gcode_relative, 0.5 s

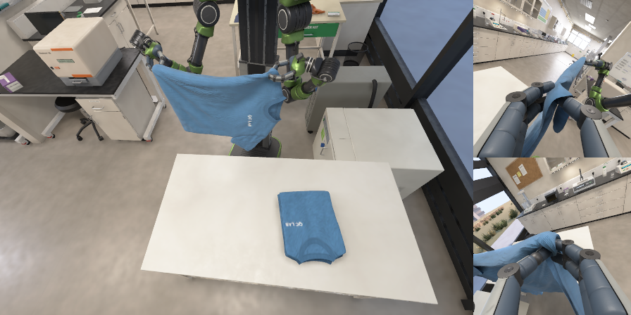R 449 -340 1391, 79 53 -31, 43 -84 -34, 0, tips 0 -10 145, 12 5 147, -12 5 146. L 364 197 1391, 52 -83 -19, -75 -55 38, 0, tips 0 4 145, 12 -4 147, -12 -2 147. Base. Camera 1163 370 1960, -50 -25 -83, -34 94 -8

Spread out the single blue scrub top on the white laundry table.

T1 G91 G1 X0.7 Y-1.1 Z-32.9 A-0.2 B-0.5 C-3.3 S0.0
T2 G91 G1 X0.8 Y-0.4 Z-31.6 A-2.3 B-0.7 C6.7 S0.0
